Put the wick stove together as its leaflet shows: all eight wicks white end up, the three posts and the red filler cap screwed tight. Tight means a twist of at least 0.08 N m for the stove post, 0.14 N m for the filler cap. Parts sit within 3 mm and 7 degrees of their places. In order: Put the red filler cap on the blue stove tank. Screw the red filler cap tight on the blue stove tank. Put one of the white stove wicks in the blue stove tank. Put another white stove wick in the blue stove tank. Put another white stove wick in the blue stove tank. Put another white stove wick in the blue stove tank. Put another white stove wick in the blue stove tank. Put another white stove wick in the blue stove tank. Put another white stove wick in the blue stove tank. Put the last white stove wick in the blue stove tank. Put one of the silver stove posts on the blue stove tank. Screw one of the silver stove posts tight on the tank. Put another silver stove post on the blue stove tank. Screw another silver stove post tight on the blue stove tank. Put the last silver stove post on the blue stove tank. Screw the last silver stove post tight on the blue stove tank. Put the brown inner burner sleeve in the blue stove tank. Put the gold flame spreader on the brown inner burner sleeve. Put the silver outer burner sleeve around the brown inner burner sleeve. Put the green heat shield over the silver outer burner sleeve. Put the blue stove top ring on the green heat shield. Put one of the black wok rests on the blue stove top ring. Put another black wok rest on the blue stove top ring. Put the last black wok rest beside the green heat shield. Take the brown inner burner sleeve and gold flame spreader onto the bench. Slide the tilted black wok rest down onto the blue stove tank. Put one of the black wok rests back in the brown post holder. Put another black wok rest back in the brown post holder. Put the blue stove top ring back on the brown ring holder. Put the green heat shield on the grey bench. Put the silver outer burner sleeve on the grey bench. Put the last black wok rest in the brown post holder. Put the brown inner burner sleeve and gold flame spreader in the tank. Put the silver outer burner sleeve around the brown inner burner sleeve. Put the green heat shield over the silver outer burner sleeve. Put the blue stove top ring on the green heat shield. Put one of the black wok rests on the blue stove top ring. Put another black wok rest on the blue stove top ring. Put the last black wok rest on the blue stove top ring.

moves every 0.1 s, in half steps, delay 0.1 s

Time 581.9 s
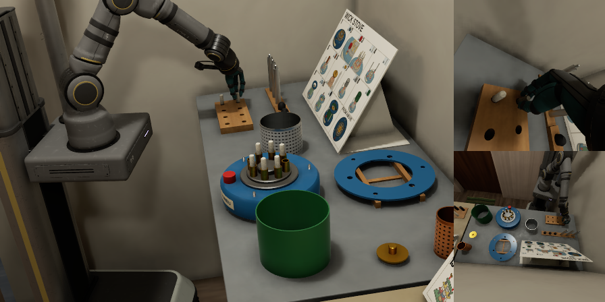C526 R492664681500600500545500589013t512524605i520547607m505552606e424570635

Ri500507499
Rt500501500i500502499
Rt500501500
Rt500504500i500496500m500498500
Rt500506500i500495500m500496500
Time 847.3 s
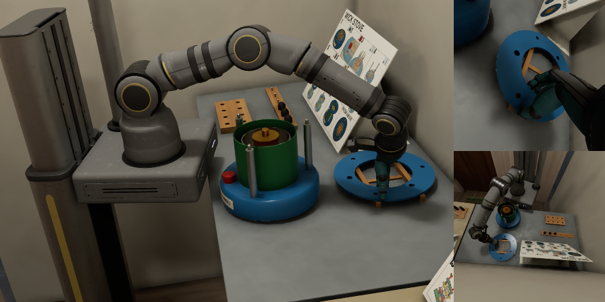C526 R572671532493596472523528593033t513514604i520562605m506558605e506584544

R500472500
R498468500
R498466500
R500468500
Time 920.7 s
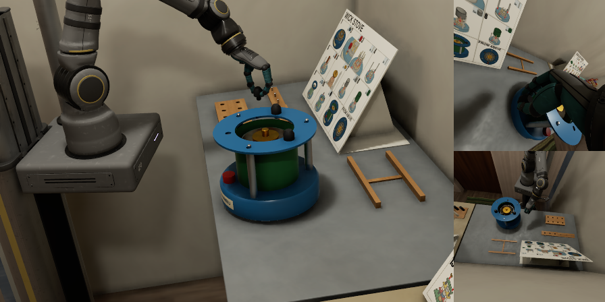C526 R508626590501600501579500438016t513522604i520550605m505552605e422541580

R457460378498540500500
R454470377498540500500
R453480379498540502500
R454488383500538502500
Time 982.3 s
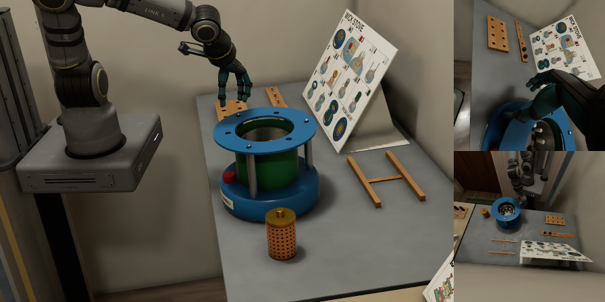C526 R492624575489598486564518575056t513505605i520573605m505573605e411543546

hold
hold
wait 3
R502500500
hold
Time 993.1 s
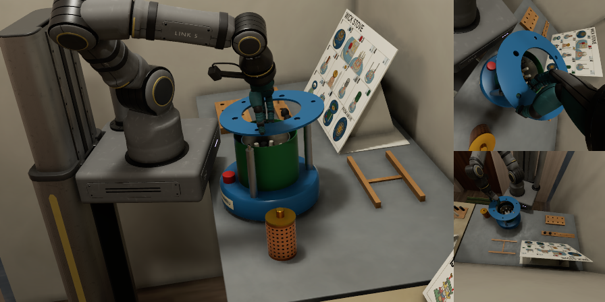C526 R510621526501596471524528593034t513516604i520564605m505562605e428554515

R585498507
R596498509
R604498511
R610498510
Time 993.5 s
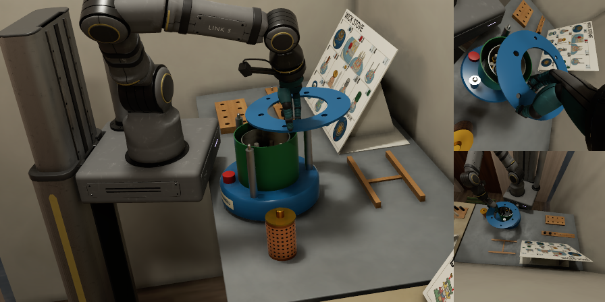C526 R525621528500596471524528593034t513516604i520564605m505562605e443552514

R611498512
R610498510502500500500
R608500511
R602500510
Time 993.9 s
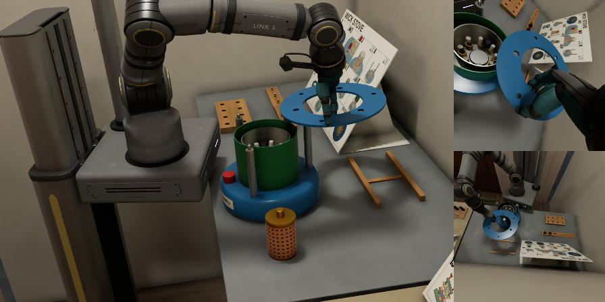C526 R545621530500596471524528593034t513516604i520564605m505562605e462555512

R594500510
R581502508
R571510506
R556522505
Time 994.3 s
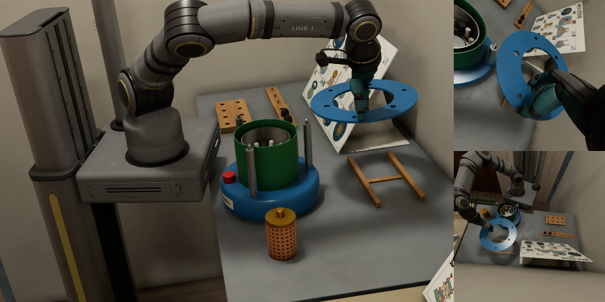C526 R561621531500596471524528593034t513516604i520564605m505562605e478563514

R544536503
R529552502
R519566502
R511578502e516536487
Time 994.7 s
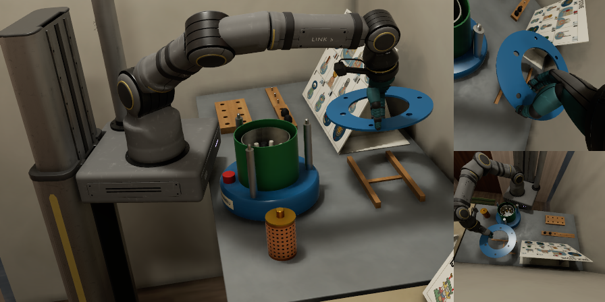C526 R568629532500596471524528593034t513516604i520564605m505562605e487569516

R506588501
R506592501
R506592501
R507584503
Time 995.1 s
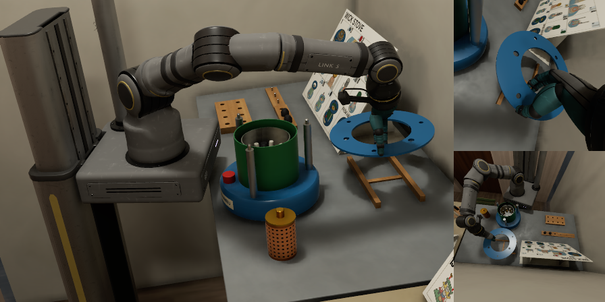C526 R570644532500596471524528593034t513516604i520564605m505562605e490575514

R506576501
R506564499500500500500t503513497m500494498
R504554501
R502540502
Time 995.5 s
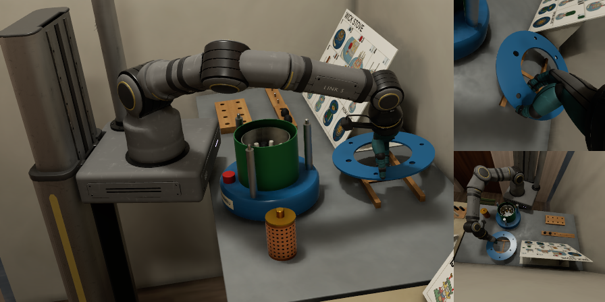C526 R571658532499596471524528593034t513516604i520564605m506562605e493582513

R502528500
R502516500
R500508500
hold
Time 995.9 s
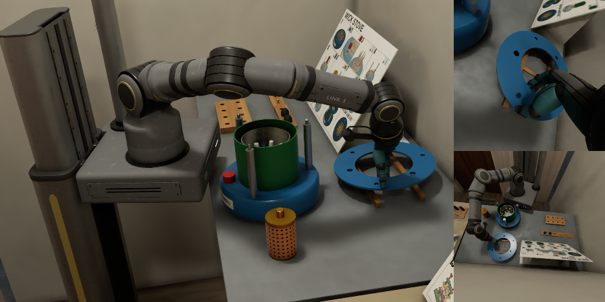C526 R572664532500596470524529593035t514516604i520564605m506562605e495585514

R498498500504500499500
R500498500
hold
hold
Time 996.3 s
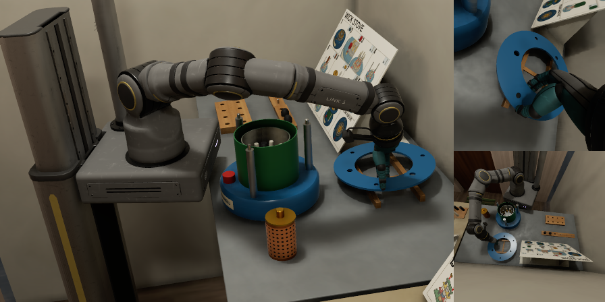C526 R572664532500596471524528593035t514516604i520564605m506562605e495586514

hold
R500502500502500502500
R500506500505500503500
R500514500505500505500
R500516498505500505500
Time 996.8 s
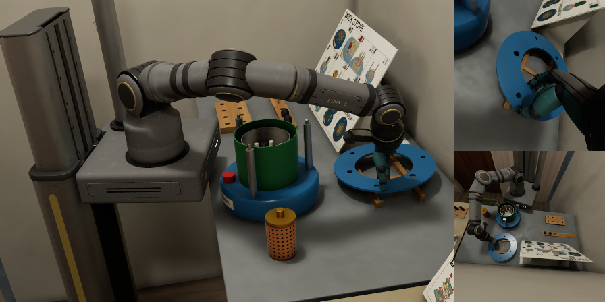C526 R572665532498596472524527593035t514516604i520564605m506562605e496587514

R500520498503500505500
R500520498501500504500t501510498i499495499m499495498
R500518500t500504500i500498500m500498500
R500512500t500499500i500501500m500501500
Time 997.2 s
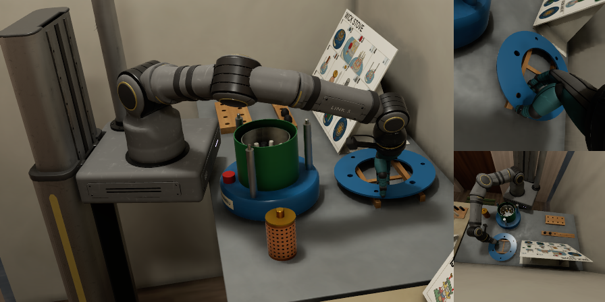C526 R572669532495596473523528593035t514516604i520565605m506562605e497590515

R500506500502500500500t500499500i500501500m500501500
Rt500498500i500502500m500502500
Rt500497500i500502500m500502500
R500500498t500493500i500505500m500506500
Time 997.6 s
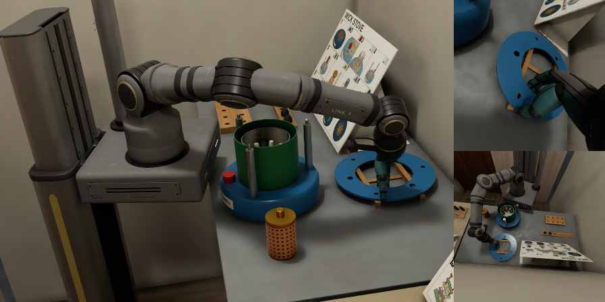C526 R572670533495596473523527594038t513514604i520566605m506564605e498591515

Rt500490500i500507500m500508500
Rt500489500i500505500
Rt499494500
Rt499499500
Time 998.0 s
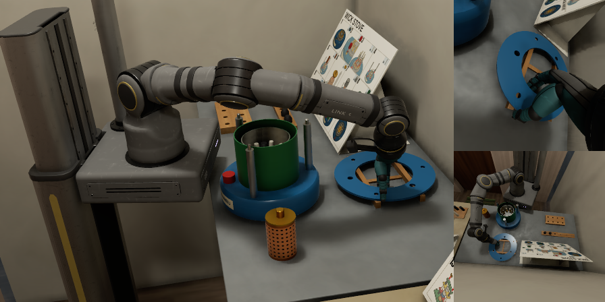C526 R572670532495596473523527594055t513504604i520573605m506572605e498591515

Rt500502500
Rt500502500
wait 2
R500482500
R498462500t500504500i500497500m500497500
R496440499502502500500t500509500i500492500m500492500
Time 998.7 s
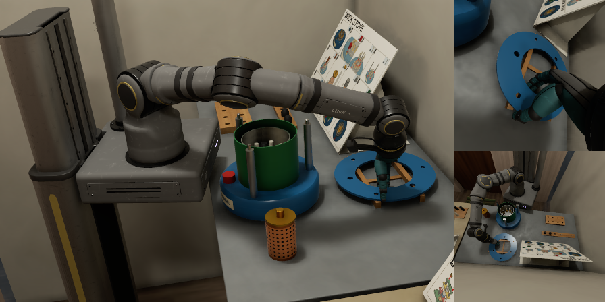C526 R572669532495596473523527594055t513505604i520573605m506573605e498591515

R491426496506504499500t500513500i500488500m500488500e476466484
R475418489518514496500t500512500i500488500m500488500
R457414480527522492500t500504500i500496500m500498500
R439404472538534488500t500504499i500498499m500498499
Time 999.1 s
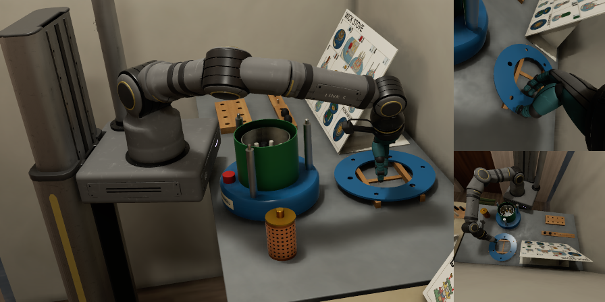C526 R569656532495598479528521594030t513517604i520561605m506560605e494585512

R429394470543538483500t500499500i500497500m500497500
R422390469547540480500t500503500i500496500
R423392471545540479500
R431404473538536478500t500500501i499500500m500499500e358484465
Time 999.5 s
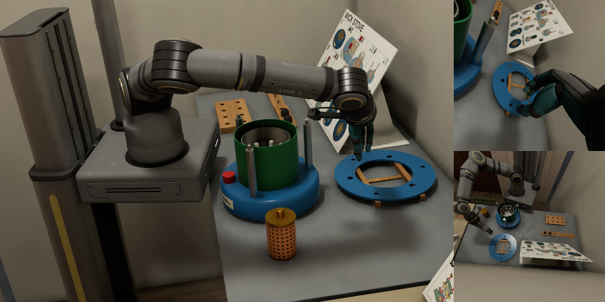C526 R557638527504600504549494587026t513519604i520558605m506558605e472575501

R440416477532532479500t500505499i499497499m500497499
R451432481527524482500t500501500i500499500m500499500
R462446485522520485500t500503500i500498500m500498500
R478468490514512491500t500507499i500497500m499497499
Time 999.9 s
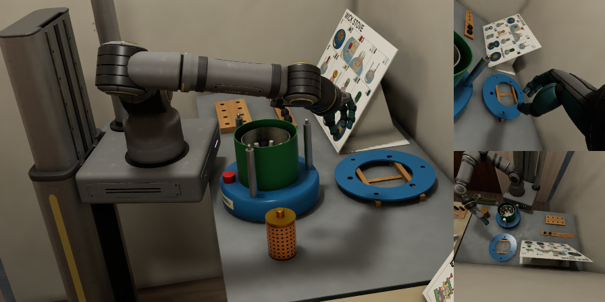C526 R547624524519596521562472573021t513522604i520556605m506556605e449573496

R491486496t500501500i500501500m500501500
Rt500499500
hold
hold
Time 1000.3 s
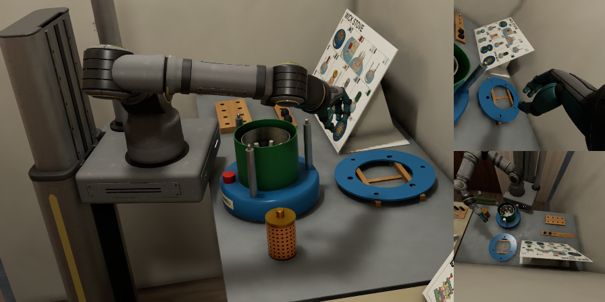C526 R545621523523594524564467569020t513523604i520556605m506556605e443573496

hold
B492502500
B479506500
B463510500
B451513500
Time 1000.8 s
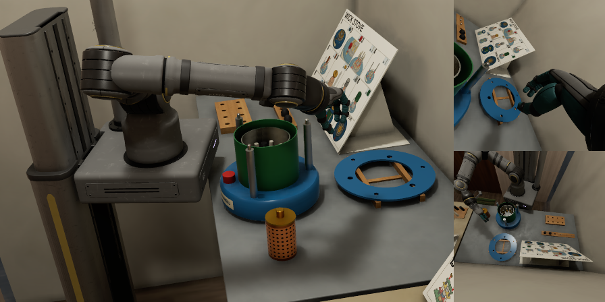C526 R543621524522594524564467569021t513522604i520557605m506557605e440573497

B443515500
B441516500
B443516500
B449514501
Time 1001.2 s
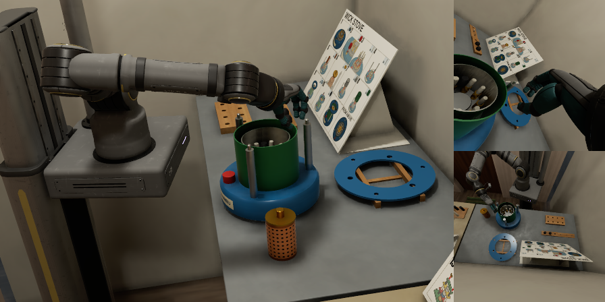C526 R522621533523594524564467569021t513522604i520557605m506557605e419573506

B460511501
B475507500
B490503500
hold
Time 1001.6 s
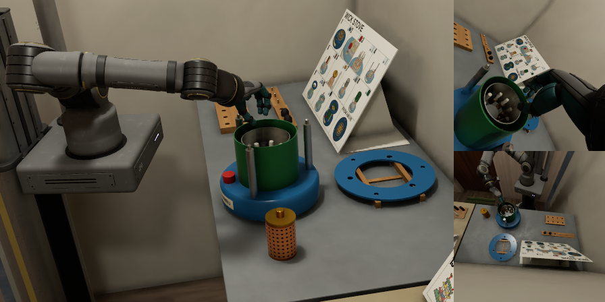C526 R505620540523594524564467570021t513522604i520557605m506557605e404573513

hold
hold
hold
hold
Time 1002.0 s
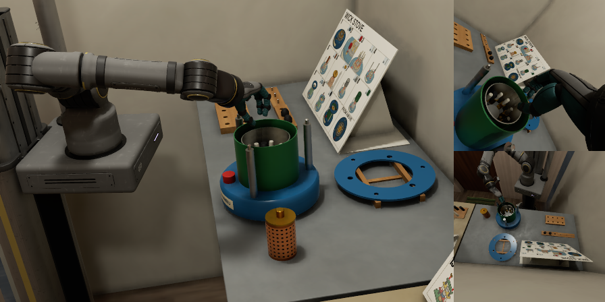C526 R505621540523594524564467570021t513522604i520557605m506557605e403573513

R495502497504504497500
R487502495507508495500
R476502491510512490500
R469502490512516487500
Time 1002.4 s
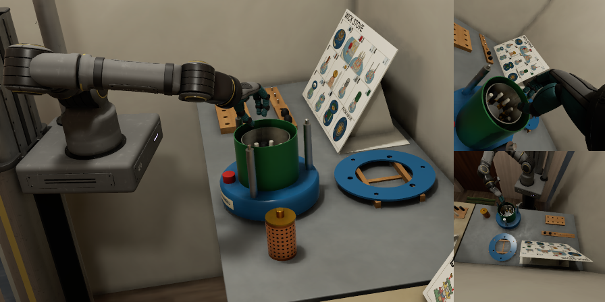C526 R505621540524594525565465568021t513522604i520557605m506557605e401574512

R465506489515518485500
R463510487517520482500
R465510489515518483500
R469512490511516485500
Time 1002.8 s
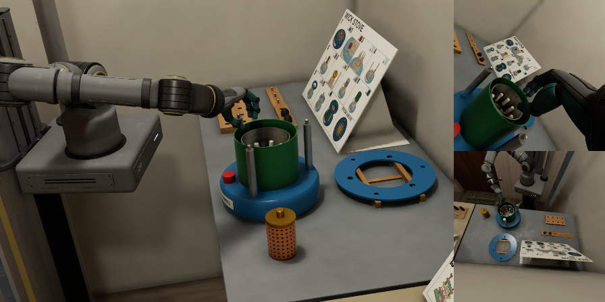C526 R499622538536589530568454557021t513522604i520557605m506557605e390580512

R478514494508512490500
R487516495507508493500
R493514497
R498510498502502498500
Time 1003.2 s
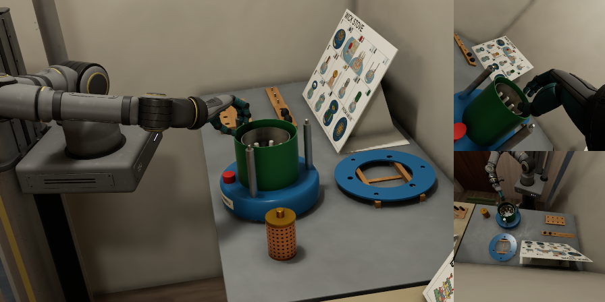C526 R495624537545584532568445548021t513522604i520557605m506557605e381586513

hold
hold
hold
R500510500
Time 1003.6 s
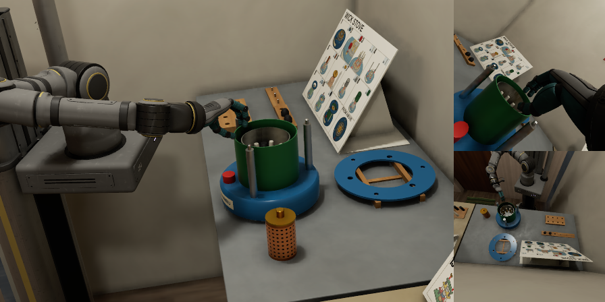C526 R494625536546583532568444547021t513522604i520557605m506557605e380588513

R500520500
R500532502
R500536502
R500538502500500502500
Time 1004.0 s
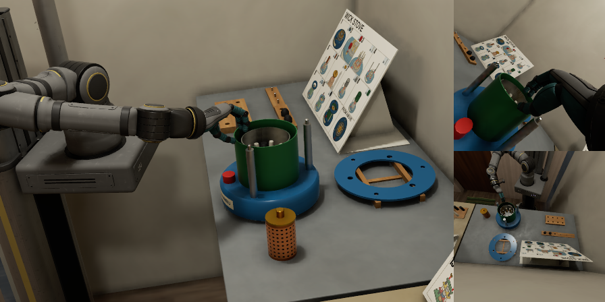C526 R494629537546583532568444547021t513522604i520557605m506557605e380589512

R500534502t500502500i500498500m500497500
R500528500t500504500i500496500m500495500
R500520500
R502512500t500504500i500496500m500495500
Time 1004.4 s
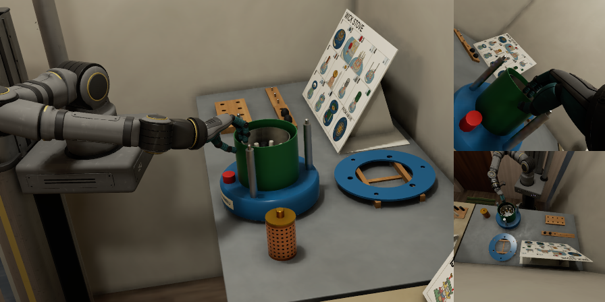C526 R494635537546583532568444547016t513525604i520554605m506554605e380592512

Rt500503500i500496500m500495500
Rt500503500i500496500m500495500
Rt500503500i500495500m500495500
Rt499503500i500495500m500495500
